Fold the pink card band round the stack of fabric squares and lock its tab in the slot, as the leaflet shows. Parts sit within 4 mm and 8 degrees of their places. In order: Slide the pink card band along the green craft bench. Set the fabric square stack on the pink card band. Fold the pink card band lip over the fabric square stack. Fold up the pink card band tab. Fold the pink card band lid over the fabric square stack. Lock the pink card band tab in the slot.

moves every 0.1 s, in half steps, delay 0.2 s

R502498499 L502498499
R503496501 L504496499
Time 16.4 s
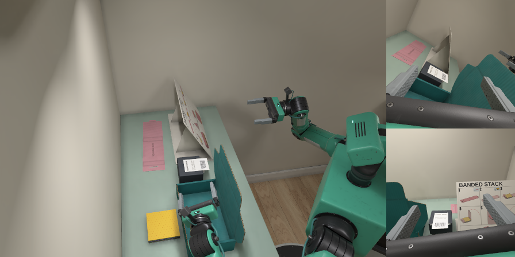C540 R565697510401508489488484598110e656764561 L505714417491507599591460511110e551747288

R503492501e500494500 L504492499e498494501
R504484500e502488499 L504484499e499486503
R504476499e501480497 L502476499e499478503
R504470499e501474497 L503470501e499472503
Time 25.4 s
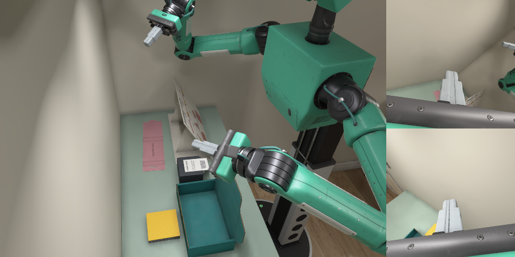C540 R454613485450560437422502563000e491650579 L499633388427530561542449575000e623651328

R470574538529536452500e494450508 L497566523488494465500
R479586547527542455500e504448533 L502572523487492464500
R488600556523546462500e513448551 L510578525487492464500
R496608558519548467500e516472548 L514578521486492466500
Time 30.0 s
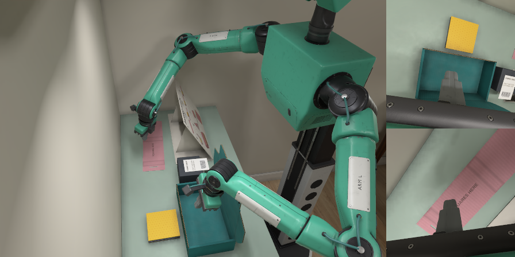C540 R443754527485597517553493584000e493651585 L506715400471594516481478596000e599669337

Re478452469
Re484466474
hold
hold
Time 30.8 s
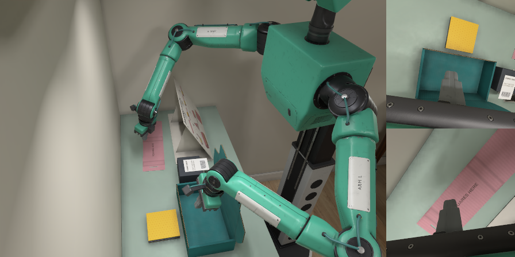C540 R443754527485597517553493584000e489641580 L506715400471594516481478596000e598668337

Le481446484
Le481444484
Le482446487
L504498502e480448490
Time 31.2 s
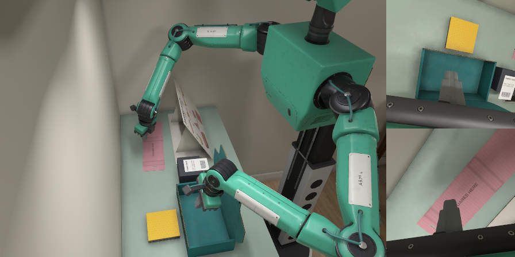C540 R443754527485597517553493584000e489641580 L506715400471594516481478596000e595656333

Le479448492
Le479448494
Le479450496
Le476446499
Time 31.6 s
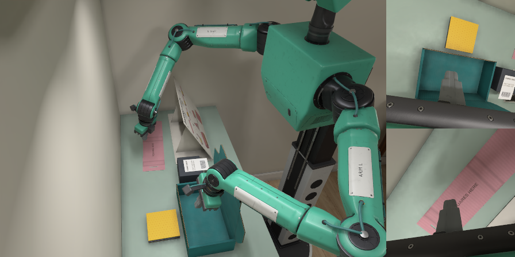C540 R443754527485597517553493584000e489641580 L506715400471594516481478596000e592645331

L503498504e475448501
Le474448503
Le472450506
Le472444506
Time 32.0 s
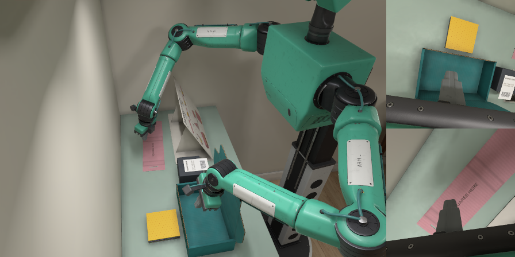C540 R443754527485597517553493584000e489641580 L506715400471594516481478596000e588634331

Re498500495 L501496503e470442510
Le469444513
Le477458511
hold
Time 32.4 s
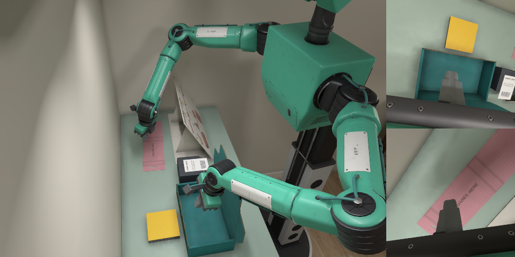C540 R443754527485597517553493584000e489641580 L506714400470594516481478596000e582622333

hold
hold
R506506514
R509514531
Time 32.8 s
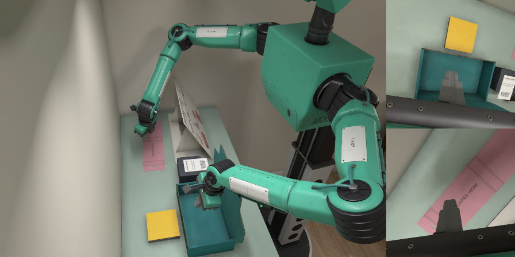C540 R443754527485597517553493584000e489641580 L506714400471594516481478596000e581620333

R513526555
R514534570499500502500
R516538580
R517538578
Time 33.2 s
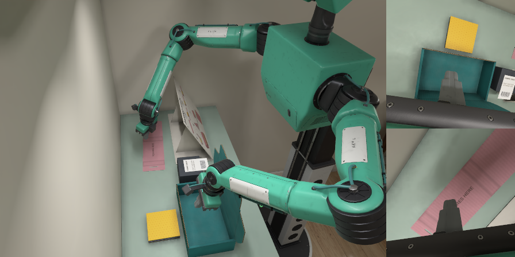C540 R445758535485597517553493584000e492643586 L506714400471594516481478596000e581620333

R514540570e522526531
R512542557e519532521 L503500499
R508544533e512534504
R504544515e502532487
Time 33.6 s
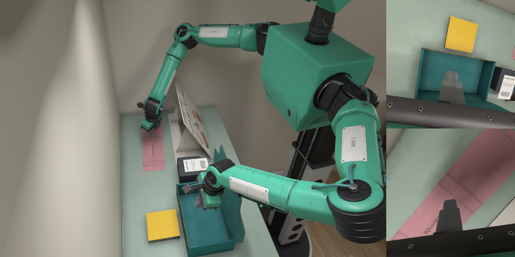C540 R447767551485597517553494585000e497648594 L506714400471594516481478596000e581619333

R502536501
R503528499
R503518499
R504510502
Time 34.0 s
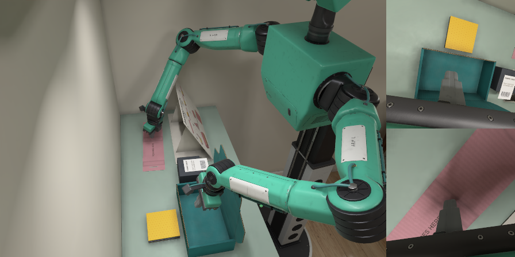C540 R448777554485597517553494585000e497653592 L506715400471594516481478596000e581620333

R502502501
hold
hold
R502502496
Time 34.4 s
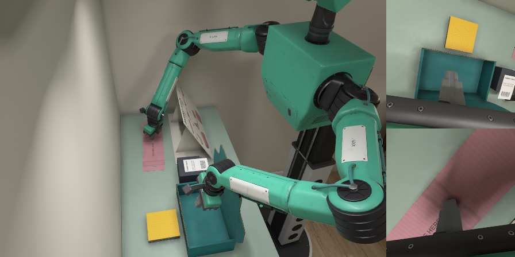C540 R448778554485597517553494585000e497654591 L506714400471594516481478596000e581619333

R503502490
R502502479
R501502471
R500502464
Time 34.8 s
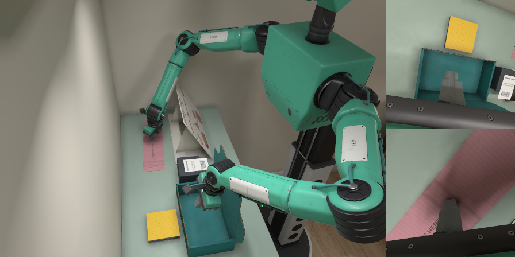C540 R448778552485597517553494585000e497654590 L506714400471594516481478596000e581620333

R501502458
R501502458
R501502458
R501502458500500500500
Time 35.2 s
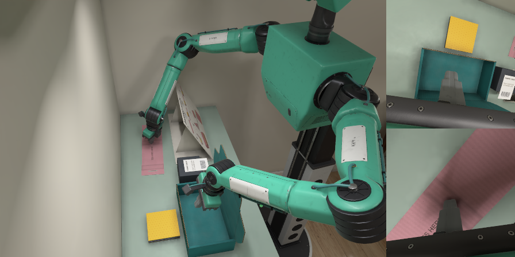C540 R448778543485597517553494585000e495656585 L506715400471594516481478596000e581620333

R500502460
R500502460
R500502460e487506462
R501502458
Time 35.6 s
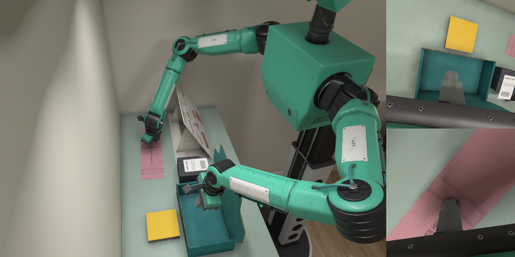C540 R447778536485597517553493584000e493657580 L506714400471594516481478596000e581619333

R501502458
R500502460
R501502458
R500502460
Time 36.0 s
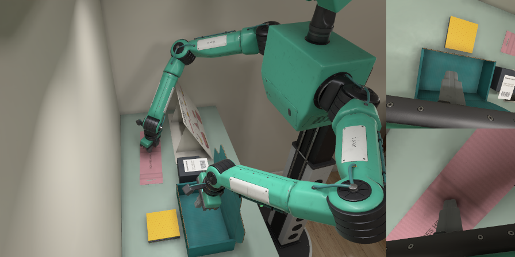C540 R447778527485597517553493584000e491658573 L506715400471594516481478596000e581620333

R502502461
R500502460
R500502460
R500502460
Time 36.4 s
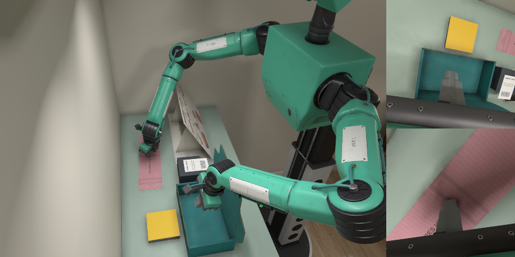C540 R446778517485597517553493585000e490660567 L506714400471594516481478596000e581620333

R500502460
R499502462
R502502461
R502502461
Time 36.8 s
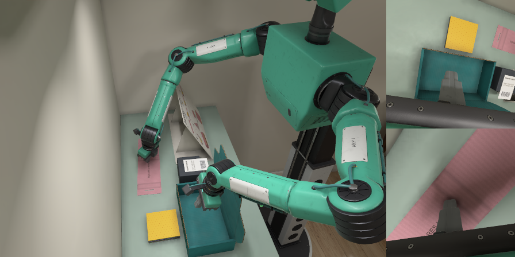C540 R446778510485597517553493585000e489662560 L506714400471594516481478596000e581620333

R500502460
R499502462
R499502462e499508457
R500502460
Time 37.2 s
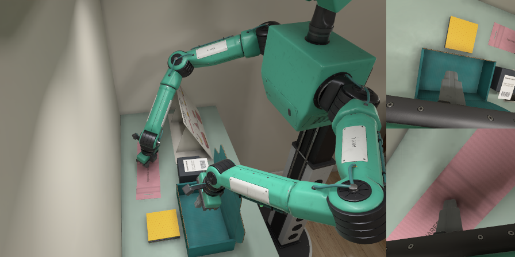C540 R446778501485597517553493584000e489663553 L506715400471594516481478596000e581620333

R498502459
R500502460
R499500462
R502502470
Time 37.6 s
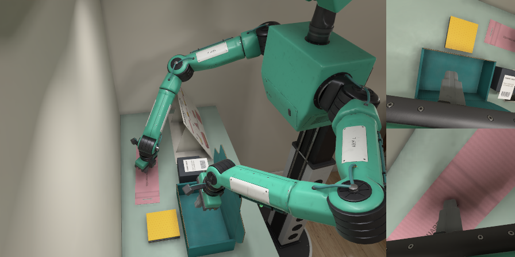C540 R445778492484597517553493585000e489664546 L506715400471594516481478596000e581620333

R499502479
R501502489
hold
hold
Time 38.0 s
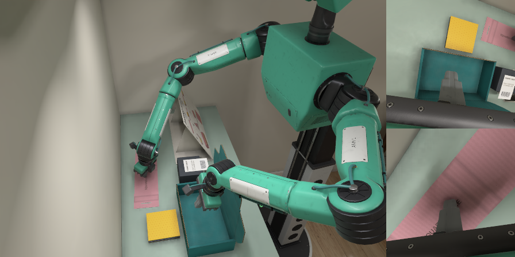C540 R445778487484597517553493584000e489666541 L506715400471594516481478596000e581620333

hold
R501494503
R502486501
R503472499 L499500502
R505462494497496501500 L497506501
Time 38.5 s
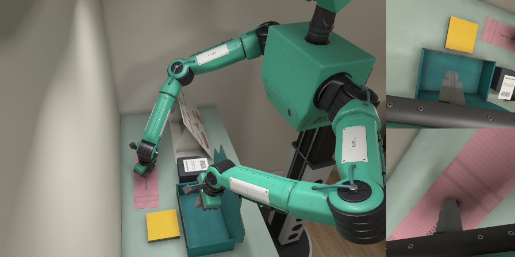C540 R445777487484597517553493585000e489665541 L506715400471594516481478596000e581620333

R513462482495488502500 L488520501
R521466468495482502500 L480534499
R528478449492476503500 L470550496e460524518
R534490436489470504500 L461562494e454528520
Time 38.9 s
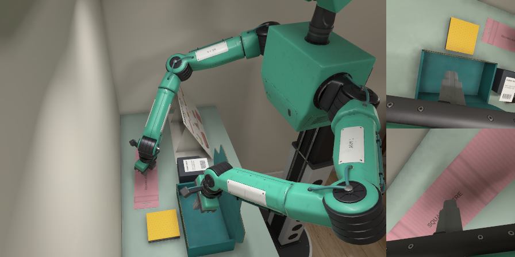C540 R448769481482598512545497589000e487660544 L503720400471594516481478596000e578622334

R537496429487466504500 L456570494e449534526
R539496426485466504500 L456572494e450542529
R541498427484464505500 L456574494e454548529
R541496427486464506500 L454572493e455548531
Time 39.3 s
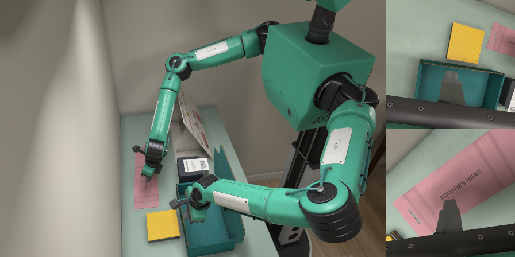C540 R455769468478598500525506597000e487660541 L494734398471594516481478596000e569629339

R544498426487464504500 L457572492e454546535
R544496426487466504500 L457572492e457550537
R540498433487468504500 L459574493499502502500e461554539
R533500443489470504500 L464576496499504502500e464558540
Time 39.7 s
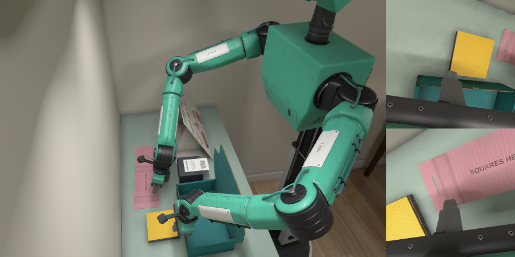C540 R463768451477596484498516599000e488661535 L484750396471594516481478596000e560639346

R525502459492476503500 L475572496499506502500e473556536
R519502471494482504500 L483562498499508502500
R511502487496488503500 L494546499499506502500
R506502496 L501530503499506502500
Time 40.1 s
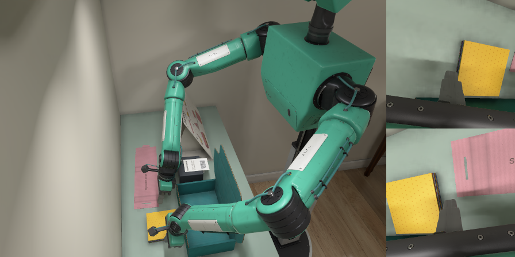C540 R469769441479594474480522596000e489663531 L478765395471594517485478596000e554650353

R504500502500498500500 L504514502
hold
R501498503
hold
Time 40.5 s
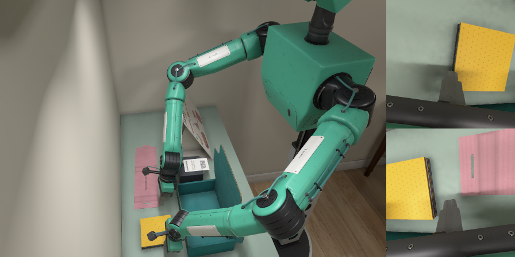C540 R469770440479594473477522595000e489663531 L478770394471594518488478597000e554653354

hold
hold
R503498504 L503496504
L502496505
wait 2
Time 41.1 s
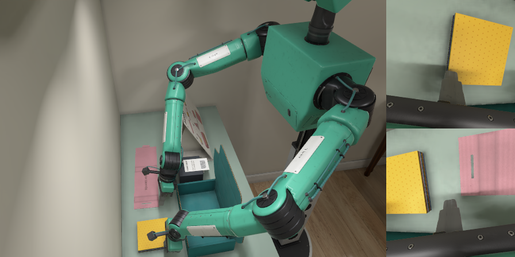C540 R469770441479594473477522595000e489663531 L478770395471594518488478597000e554653354

hold
R490498488499500502500 L489496490499500502500
R478498473498500504500e508504466 L476496477498500504500
R467502459499502506500e514508449 L465498467497502505500
R462504454499502506500e519514445 L461500462496502507500
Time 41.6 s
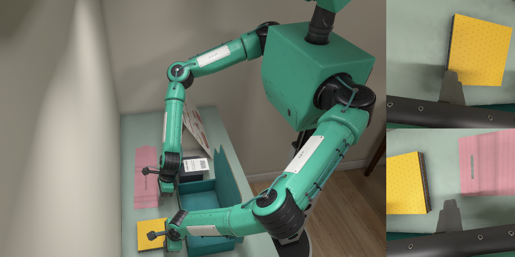C540 R467770438478594473477522595000e490663528 L475769392470594517488478597000e554654355

R476514463 L471508477
R488520479498500504500 L487518496
R502524487 L496522512499500502500
R504520491 L498518517
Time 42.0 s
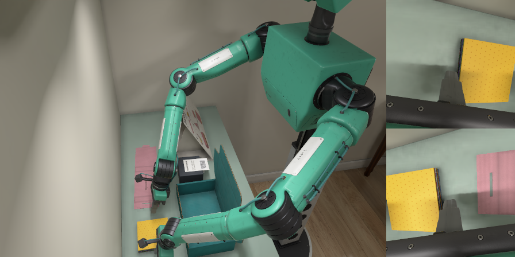C540 R461772430476593473477522595000e494667518 L469771387468593517490479597000e553658357

R505512489 L500512518
R504504487 L498504517
R504498488 L500498513
R504498491 L500498513
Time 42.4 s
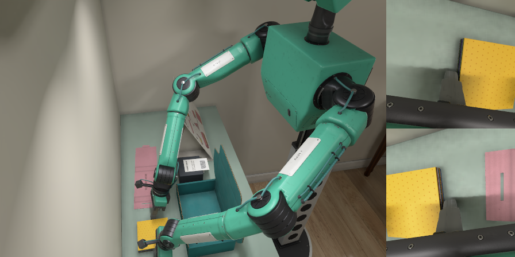C540 R461776427475593472476522595000e497670515 L468775390467593516490479597000e552661360

hold
hold
hold
hold
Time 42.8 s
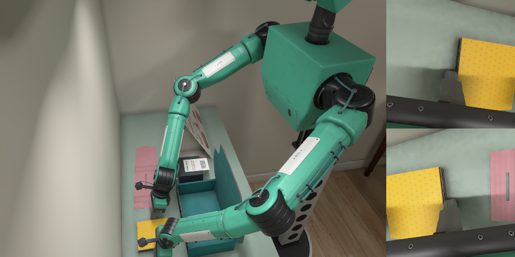C540 R461776426474593473477521595000e497670513 L468775390467593516490480597000e551660360

R504492496 L501492512
R504484497 L501484512
R504474500 L499474515
R503466508498500499500 L498466521
R501466525 L496466540
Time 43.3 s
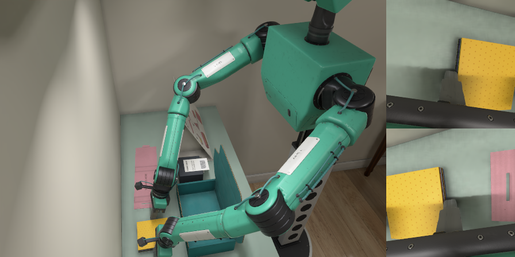C540 R461775426474593473477521595000e496668515 L468774391467593515490480597000e551658359

R496470545 L490470560502502501500
R488480568497502501500e475478559 L486480582e467494535
R484490586e477480569 L480488599502504501500e457500550
R483494597e480482580 L476492611e454508560
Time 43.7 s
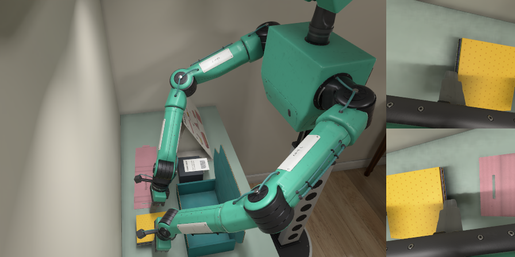C540 R459769436474593474478521595000e491663524 L465768400467593515490480598000e547654362

R484496599498502499500e486486582 L479494615502504501500e457514564
R483494601e490486582 L479494615e459514569
R482494598e494486580 L480496613504504502500e462516572
R481496600498502499500e497488577 L479496615
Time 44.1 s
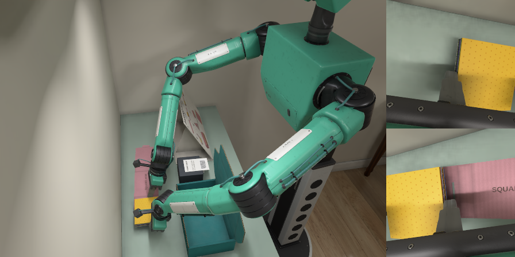C540 R455769457473593474479521596000e487659542 L460768421467593516492481598000e538655374

R484496599e500486576 L480496613
R484496599498502499500e504484573 L480494613502504501500
R484496595e506484568 L479494610
R486496582e507486557 L482494598
